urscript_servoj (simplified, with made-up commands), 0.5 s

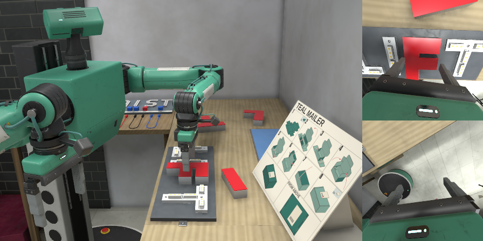R joints -27 88 53 109 97 -115 19, 405 -563 223, 0 0 -100, 0 -100 0, 110. L joints 91 15 -89 104 90 -91 98, 489 -38 77, 0 0 -100, 14 -99 0, 93. Torso joints 518. Base. Camera 862 -1034 606, -35 87 -34, 93 35 -4
right: servoj([-0.4712, 1.5295, 0.9313, 1.9017, 1.6903, -2.0158, 0.3305])
right: rq_move(0)
left: servoj([1.5823, 0.2598, -1.5582, 1.8215, 1.5778, -1.5824, 1.7072])
left: rq_move(38)
set_torso([0.518])
set_base([0.000, 0.000, 0.0000])

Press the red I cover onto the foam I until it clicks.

right: servoj([-0.4728, 1.5252, 0.9286, 1.9051, 1.6868, -2.0127, 0.3302])
left: servoj([1.5788, 0.2261, -1.5385, 1.5637, 1.5719, -1.6034, 0.8004])
left: rq_move(110)
set_torso([0.520])
set_base([0.000, 0.000, -0.0001])
